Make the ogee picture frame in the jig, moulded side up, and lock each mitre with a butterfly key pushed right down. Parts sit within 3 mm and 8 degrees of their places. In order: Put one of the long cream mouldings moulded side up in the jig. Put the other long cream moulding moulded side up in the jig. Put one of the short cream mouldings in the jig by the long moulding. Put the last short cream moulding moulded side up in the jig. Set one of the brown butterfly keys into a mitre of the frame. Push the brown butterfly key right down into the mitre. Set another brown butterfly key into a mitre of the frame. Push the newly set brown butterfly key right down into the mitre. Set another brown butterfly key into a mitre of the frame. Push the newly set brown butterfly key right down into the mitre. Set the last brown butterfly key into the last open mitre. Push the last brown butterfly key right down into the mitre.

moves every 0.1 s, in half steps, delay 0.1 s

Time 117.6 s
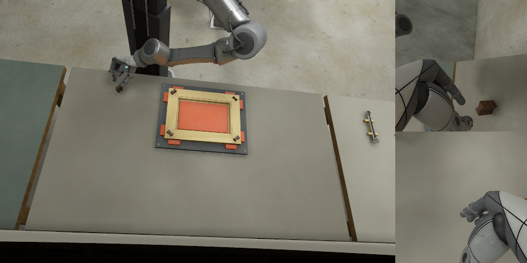C566 R373604367554483418417498445104t509490633i525612635m507613635r489613631e335681466 L448727395463579450581500441011t515469634i517430636m507453580r489457571e561645391

L500512504
hold
hold
hold
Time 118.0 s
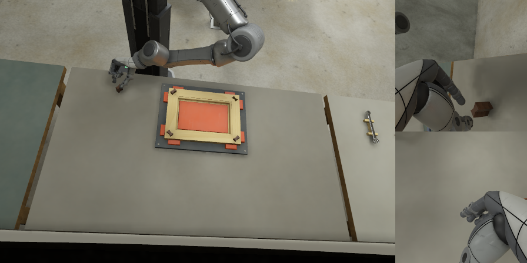C566 R374604367555483418417498445104t509490633i525612635m507613635r489613631e335681466 L448729395464579450581500441011t515469634i517430636m507453580r489457571e560648391

L498514502500502500500
L500530502
L500536502500502500500
L502530502
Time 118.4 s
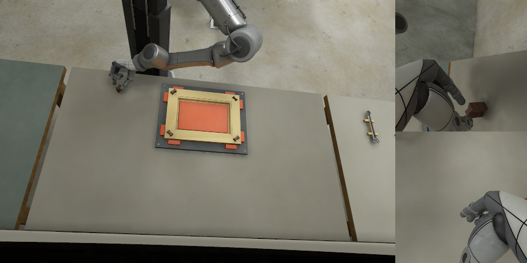C566 R374604367555483418417498445104t509490633i525612635m507613635r489613631e335681467 L448733395463579450580500441011t515469634i517430636m507453580r489457571e560651392

L500516502
hold
hold
Lt500498500i500503500
Lt501495500i500506500
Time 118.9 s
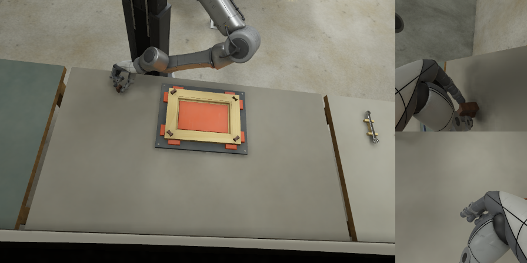C566 R374604367555483418417498445104t509490633i525612635m507613635r489613631e335681467 L448736395463579451580500440011t515469634i517430636m507453580r489457571e560654394

hold
Lt501495500i501506500
Lt501496500i501506500
Lt501496500i501506500
